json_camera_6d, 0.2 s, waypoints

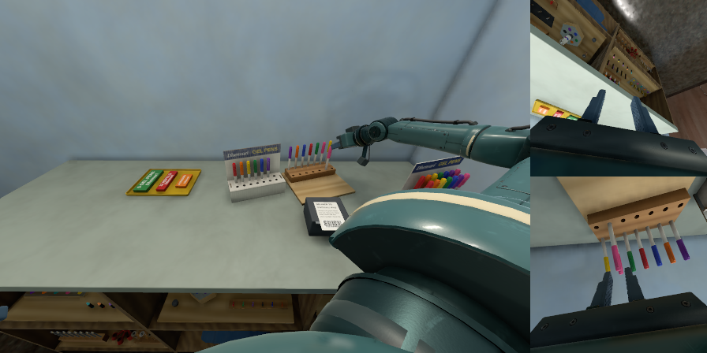R 292 -123 716, -25 7 97, -95 17 -26, 23. L -468 236 280, -21 52 83, -86 29 -41, 46. Base. Head -40 36. Camera 494, 0 -81 -58
{"right": {"position": [0.292, -0.123, 0.716], "rotation": [0.182, 0.983, -0.021, -0.951, 0.171, -0.258], "gripper": 0.023}, "left": {"position": [-0.468, 0.236, 0.280], "rotation": [0.454, 0.802, -0.388, -0.865, 0.292, -0.409], "gripper": 0.046}, "base": [0.000, 0.000, 0.000], "head": [-0.698, 0.621]}

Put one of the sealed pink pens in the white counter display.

{"right": {"position": [0.290, -0.122, 0.726], "rotation": [0.186, 0.982, -0.021, -0.951, 0.174, -0.255], "gripper": 0.023}, "left": {"position": [-0.468, 0.236, 0.281], "rotation": [0.454, 0.802, -0.388, -0.865, 0.291, -0.409], "gripper": 0.046}, "base": [0.000, 0.000, 0.000], "head": [-0.698, 0.621]}
